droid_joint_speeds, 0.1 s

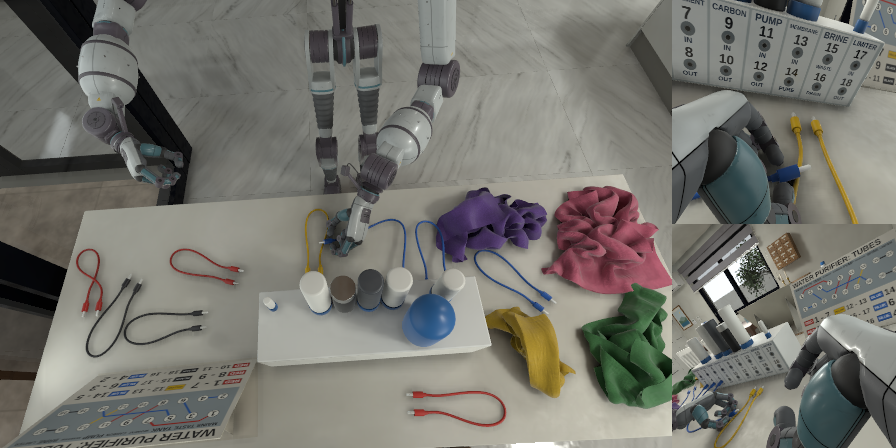R joints -25 63 18 97 -29 47 147, 475 -482 182, 9 90 -43, 98 -2 17, 12, tips 24 36 133, 26 81 135, 9 55 93. L joints 21 13 -33 97 18 -43 59, 642 -94 3, 10 -70 -70, -99 -15 1, 12, tips 24 -36 133, 26 -81 135, 9 -55 92. Torso joints 553. Base. Camera 1049 -53 970, -43 -2 -90, 6 100 -5

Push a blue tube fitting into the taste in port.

[0.00, 0.00, 0.00, 0.00, 0.00, 0.00, 0.00, 0.90, 0.000, 0.000, 0.000, 0.000, 0.000, 0.000, 0.000, 0.000, 0.000, 0.00, 0.00, 0.00, 0.00, 0.00, 0.00, 0.00, 0.91, 0.000, 0.000, 0.000, 0.000, 0.000, 0.000, 0.000, 0.000, 0.000, 0.000, 0.000, 0.000, 0.00]
